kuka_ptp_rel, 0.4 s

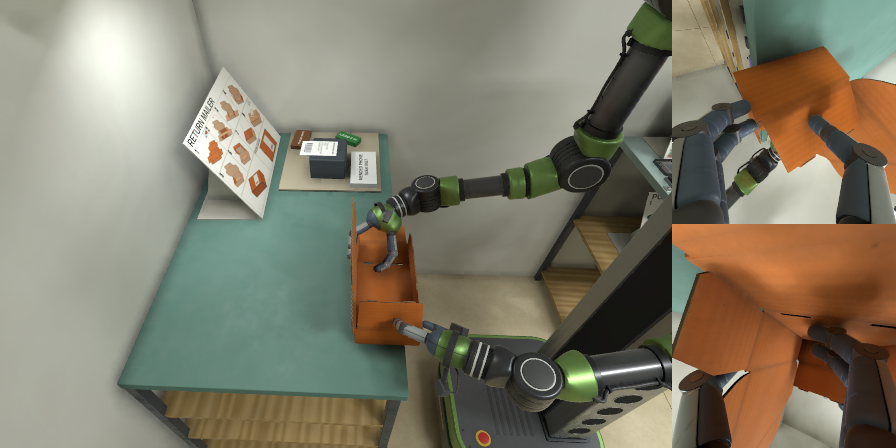R joints 4 -5 81 93 -28 137, 557 -92 894, 40 77 -50, -91 28 -30, 58, tips 0 -39 145, 12 34 146, -12 37 146. L joints 8 -22 104 92 -34 120, 465 113 939, 47 -66 -59, 83 10 55, 60, tips 0 36 145, 12 -44 146, -12 -37 147. Torso joints 739. Base. Camera 590 497 1646, 5 -69 -73, -100 -5 -2

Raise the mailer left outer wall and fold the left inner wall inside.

R: GRIP(78.2)
R: SET_index({index_x 0.0, index_y 1.0, index_z -0.5})
L: PTP_REL {A1 1.49, A2 7.43, A3 -2.88, A4 -15.63, A5 -13.68, A6 17.45}
L: GRIP(54.6)
L: SET_thumb({thumb_x 0.0, thumb_y 1.4, thumb_z 0.0})
L: SET_index({index_x 0.0, index_y -1.0, index_z -0.6})
